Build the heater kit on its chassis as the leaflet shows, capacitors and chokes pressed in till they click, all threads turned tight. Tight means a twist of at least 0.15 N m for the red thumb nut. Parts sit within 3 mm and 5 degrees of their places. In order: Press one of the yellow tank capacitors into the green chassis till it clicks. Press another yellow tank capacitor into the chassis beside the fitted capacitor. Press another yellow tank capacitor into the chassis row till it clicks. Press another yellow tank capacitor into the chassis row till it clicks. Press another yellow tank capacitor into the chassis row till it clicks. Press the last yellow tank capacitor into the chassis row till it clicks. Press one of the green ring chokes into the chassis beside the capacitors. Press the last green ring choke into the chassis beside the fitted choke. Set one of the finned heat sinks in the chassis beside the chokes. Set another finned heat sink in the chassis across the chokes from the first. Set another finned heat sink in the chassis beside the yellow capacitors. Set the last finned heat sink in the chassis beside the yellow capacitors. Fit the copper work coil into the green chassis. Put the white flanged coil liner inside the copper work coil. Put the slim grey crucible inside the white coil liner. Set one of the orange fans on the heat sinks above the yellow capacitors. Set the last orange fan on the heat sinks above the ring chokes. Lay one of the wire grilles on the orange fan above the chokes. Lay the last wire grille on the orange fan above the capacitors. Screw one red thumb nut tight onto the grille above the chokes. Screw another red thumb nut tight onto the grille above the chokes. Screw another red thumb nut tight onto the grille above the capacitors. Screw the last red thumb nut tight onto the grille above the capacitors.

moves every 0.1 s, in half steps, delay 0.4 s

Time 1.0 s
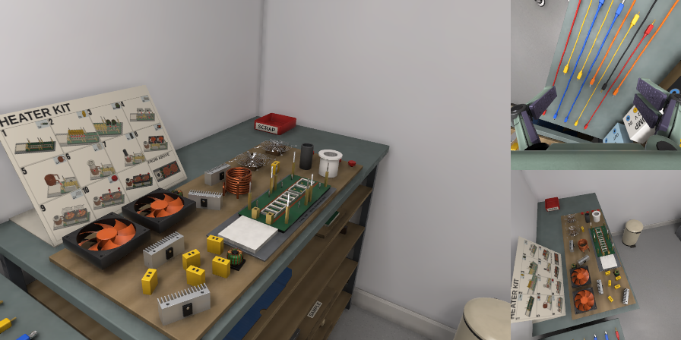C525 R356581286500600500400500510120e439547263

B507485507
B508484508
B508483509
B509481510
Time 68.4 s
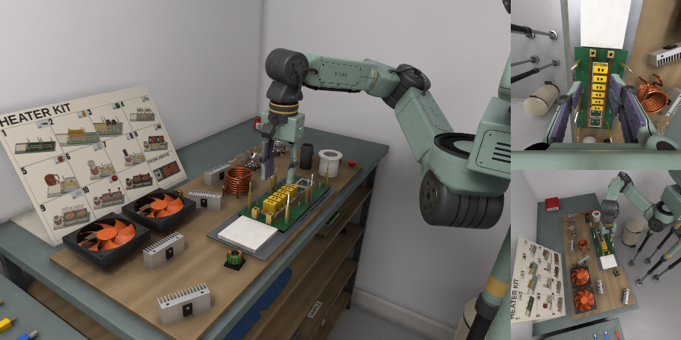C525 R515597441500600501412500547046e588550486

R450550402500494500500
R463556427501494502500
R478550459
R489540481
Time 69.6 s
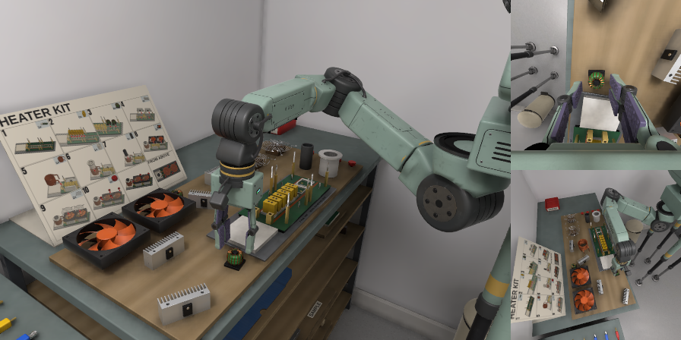C525 R496613402500600500408500538046e552554473

R500538500
R500524500
hold
hold
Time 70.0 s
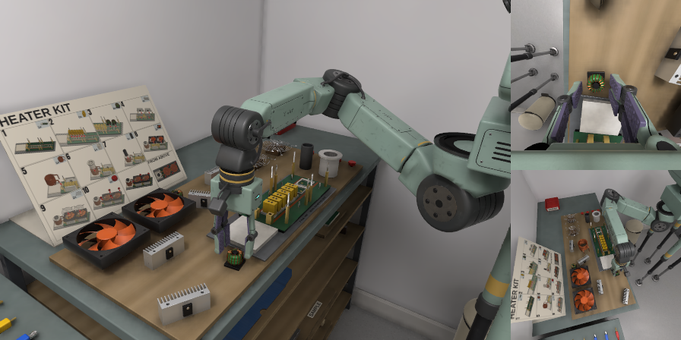C525 R496618402500600500409500541046e551556474

hold
R500500500500500500476
hold
hold
hold
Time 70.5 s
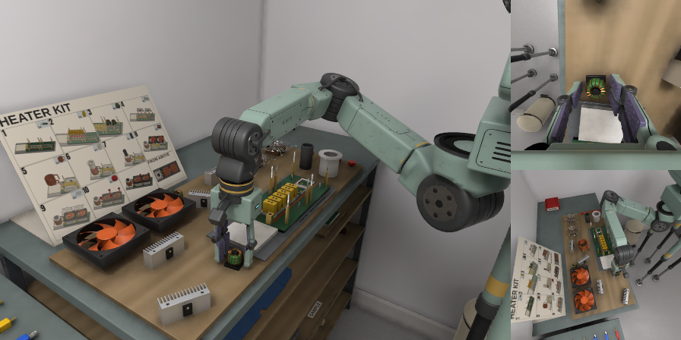C525 R496621402500600500409500541046e551557474

hold
hold
hold
hold
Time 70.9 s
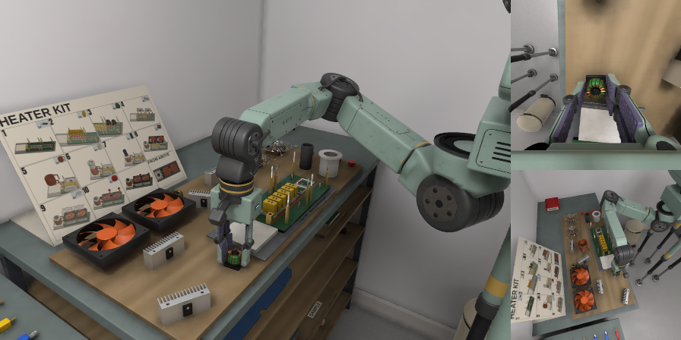C525 R496621402500600500409500541032e551557474

hold
hold
hold
hold
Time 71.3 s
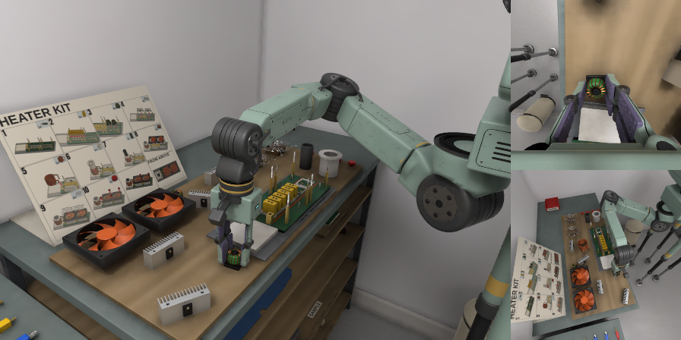C525 R496621402500600500409500541031e551557474

R500480500
R503458505
R515432526500502500500
R527416551500504500500
R542418582500504500500
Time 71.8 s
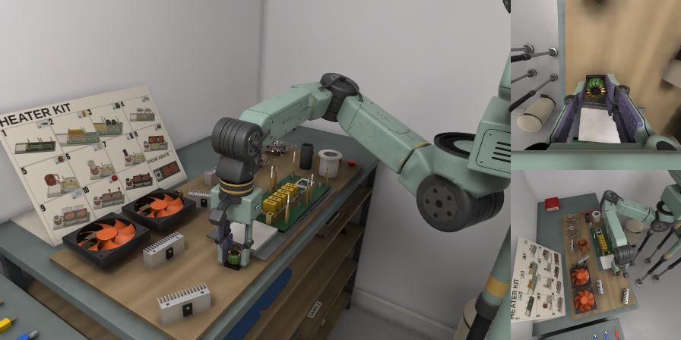C525 R496621402500600500409500541031e551556474

R552430604499504498500
R561450617499506498500
R564464624501506497500
R566478628502506499500
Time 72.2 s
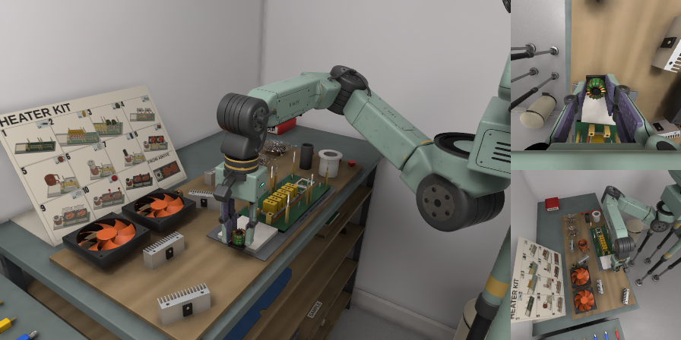C525 R499606409499600500409499542031e562551478

R564488624502506499500
R566500628501508497500e619526516
R567510625501508497500e618508501
R564526624502506499500e611514495
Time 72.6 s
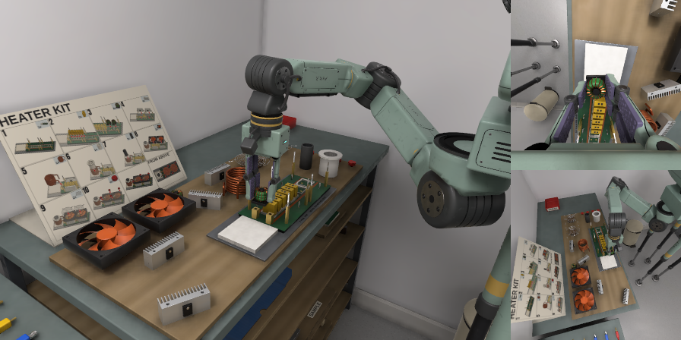C525 R512596433499600500411500546031e586553487

R561540617502506499500e602504486
R551560597e582512487
R537566571502504499500
R519560540
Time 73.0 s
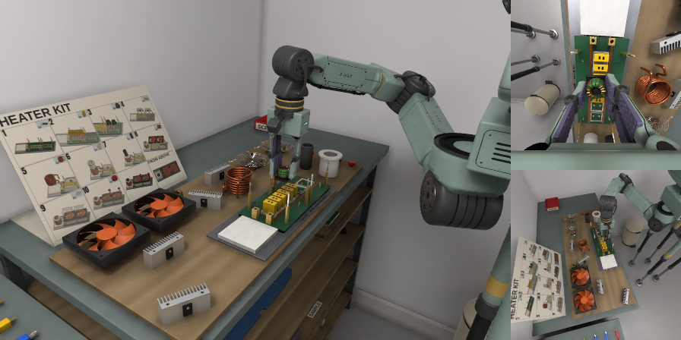C525 R525597459500600500414500550031e610557488

R508544516
R501524502
hold
R499500498
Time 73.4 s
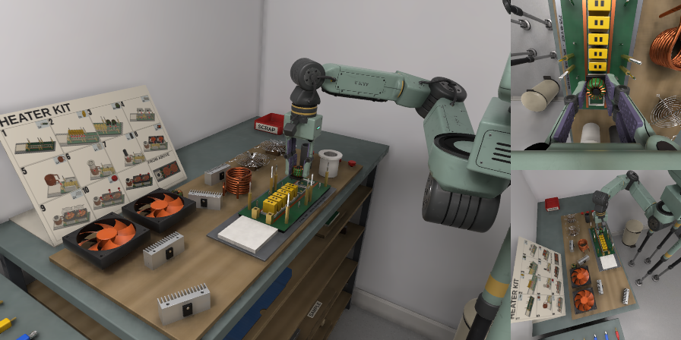C525 R534609477500600500415500553031e623562487

hold
R500500500
R500508500
R500516500
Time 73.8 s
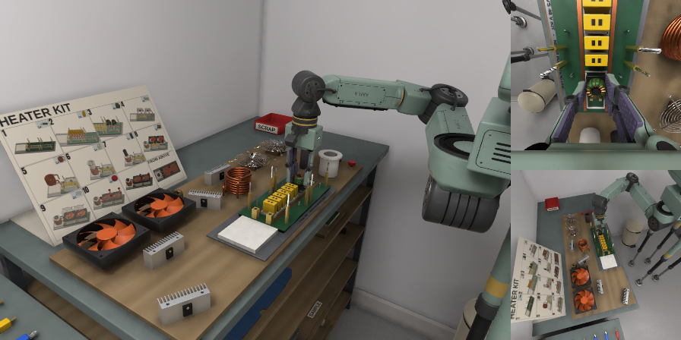C525 R535613478500600500415500553031e624564487

R500520500
R500516500
hold
R500504500
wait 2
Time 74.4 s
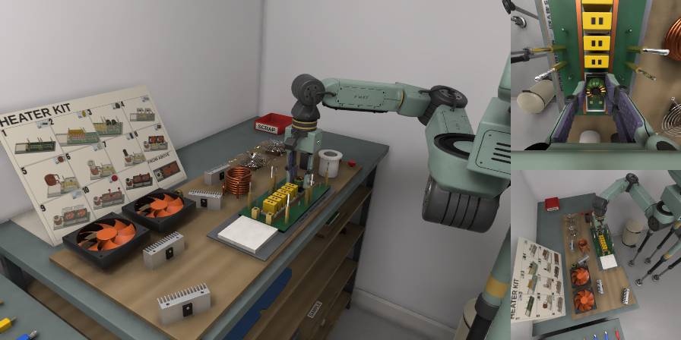C525 R535616478500600500415500553031e624565488

R500510500
R500516500
R500524500
R500530500
R500530500
R500528500
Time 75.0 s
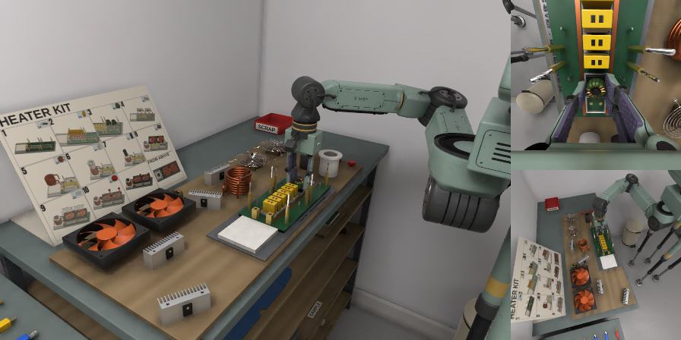C525 R535617478500600501415500553031e624565488

R500518500
R500508500
R500502500
R500496500
